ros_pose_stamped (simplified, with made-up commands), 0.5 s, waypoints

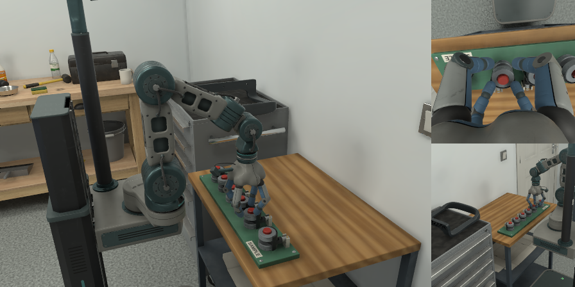R 341 -171 87, -1 1 -100, 76 65 -1, 50, tips 0 -35 157, 35 0 157, 0 35 158, -35 0 158. Base. Camera -38 -1086 714, 28 88 -39, 95 -31 -3
pose: {position: {x: 0.3413, y: -0.1713, z: 0.0867}, orientation: {x: -0.419, y: -0.908, z: 0.000, w: 0.008}}
gripper: {position: 0.0503}
thumb: {thumb_x: 0.0000, thumb_y: -0.0346, thumb_z: 0.1572}
index: {index_x: 0.0347, index_y: 0.0000, index_z: 0.1573}
middle: {middle_x: 0.0000, middle_y: 0.0346, middle_z: 0.1576}
ring: {ring_x: -0.0348, ring_y: 0.0000, ring_z: 0.1576}
base: {forward: 0.0000, left: 0.0000, turn_left: 0.000}

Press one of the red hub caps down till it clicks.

pose: {position: {x: 0.3495, y: -0.1720, z: 0.1007}, orientation: {x: -0.419, y: -0.908, z: 0.001, w: 0.012}}
gripper: {position: 0.0504}
thumb: {thumb_x: 0.0000, thumb_y: -0.0351, thumb_z: 0.1569}
index: {index_x: 0.0346, index_y: 0.0000, index_z: 0.1573}
middle: {middle_x: 0.0000, middle_y: 0.0354, middle_z: 0.1577}
ring: {ring_x: -0.0356, ring_y: 0.0000, ring_z: 0.1578}
base: {forward: 0.0001, left: 0.0001, turn_left: 0.000}
